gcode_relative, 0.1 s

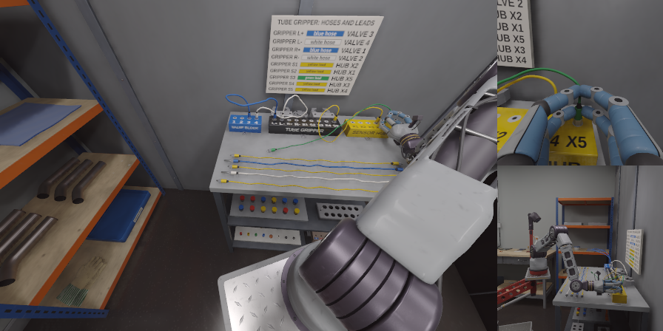R 738 -657 92, 93 -36 5, -36 -93 10, 0, tips 18 -4 146, 18 5 145, -18 8 146, -18 -14 145. Camera 287 166 500, 64 -20 -74, -30 -95 0

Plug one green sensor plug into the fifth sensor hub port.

G91 G1 X-0.9 Y0.3 Z-1.0
M100 (thumb) 0.0 -17.0 10.0
M100 (index) 0.0 19.0 15.0
M100 (middle) 0.0 19.0 14.0
M100 (ring) 0.0 -17.0 12.0
